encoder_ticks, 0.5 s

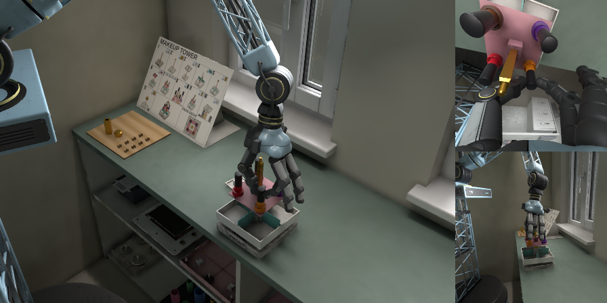R joints -10 58 -34 105 30 34 19, 627 -231 208, -17 -18 -97, 54 -84 6, 14, tips 0 -19 174, 30 95 176, 0 18 177, -30 95 176. Torso joints 710. Base. Camera 165 -1034 1009, 33 73 -59, 91 -41 0
1939,2706,1658,3242,2385,2440,2264,14,0,-19,174,30,95,176,0,18,177,-30,95,176,710,0,0,2048

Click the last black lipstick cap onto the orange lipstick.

1934,2692,1651,3247,2378,2449,2267,0,0,-2,167,30,95,176,0,-11,164,-30,95,176,709,0,0,2048
